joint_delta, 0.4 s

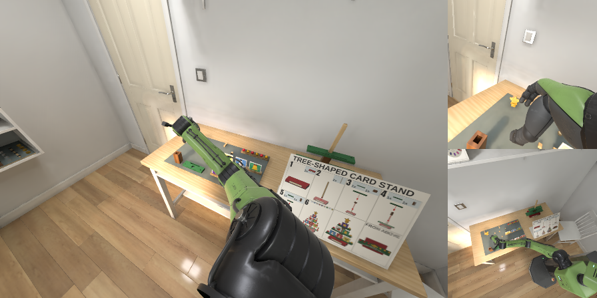R joints 34 42 81 -81 69, 600 -570 215, 37 -12 -92, 20 -96 21, 60, tips 15 9 124, 24 84 125, 7 84 125, -10 40 66. Torso joints 684. Base. Head -60 39. Camera 91 -75 671, 39 -68 -63, -87 -49 0

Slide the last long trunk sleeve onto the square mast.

R492446394630625481t500510500i499493500m500495500r500500498 B500500500 E500500
